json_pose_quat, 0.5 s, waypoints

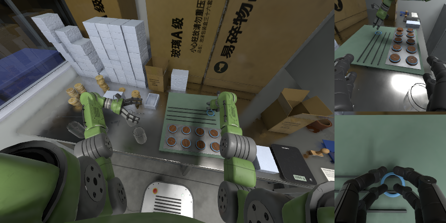R 714 -266 835, 49 1 -87, 3 -100 0, 10, tips 19 -13 146, 18 13 147, -18 13 147, -18 -13 147. L 504 239 978, 15 -90 -40, -99 -17 -1, 126, tips 19 73 146, 18 -73 147, -18 -73 147, -18 73 147. Base. Camera 108 10 1510, 61 8 -79, 13 -99 0
{"right": {"position": [0.714, -0.266, 0.835], "rotation": [0.002, -0.967, -0.014, -0.254], "gripper": 0.010, "thumb": [0.019, -0.013, 0.146], "index": [0.018, 0.013, 0.147], "middle": [-0.018, 0.013, 0.147], "ring": [-0.018, -0.013, 0.147]}, "left": {"position": [0.504, 0.239, 0.978], "rotation": [0.351, 0.639, -0.542, 0.418], "gripper": 0.126, "thumb": [0.019, 0.073, 0.146], "index": [0.018, -0.073, 0.147], "middle": [-0.018, -0.073, 0.147], "ring": [-0.018, 0.073, 0.147]}, "base": [0.000, 0.000, 0.000]}

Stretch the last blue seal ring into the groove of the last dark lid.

{"right": {"position": [0.716, -0.267, 0.829], "rotation": [0.001, -0.966, -0.009, -0.260], "thumb": [0.019, -0.013, 0.147], "middle": [-0.018, 0.014, 0.147]}, "left": {"position": [0.505, 0.239, 0.978], "rotation": [0.347, 0.641, -0.544, 0.414], "thumb": [0.019, 0.073, 0.147]}}
